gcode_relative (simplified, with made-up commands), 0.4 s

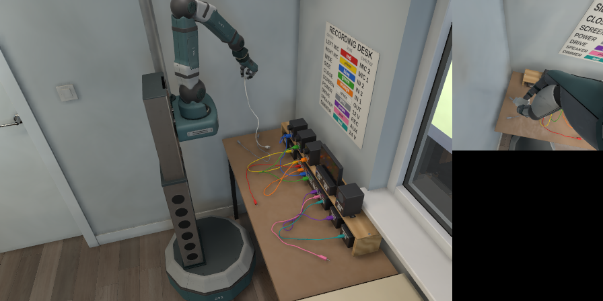R 358 259 459, -25 47 -84, 89 -23 -40, 7, tips 16 33 125, 15 63 125, 7 45 63. Base. Camera -11 -1329 1219, 11 79 -60, 97 -21 -9

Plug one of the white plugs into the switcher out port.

G91 G1 X-0.5 Y0.2 Z-1.1 A0.1 B0.0 C0.4 S0.0
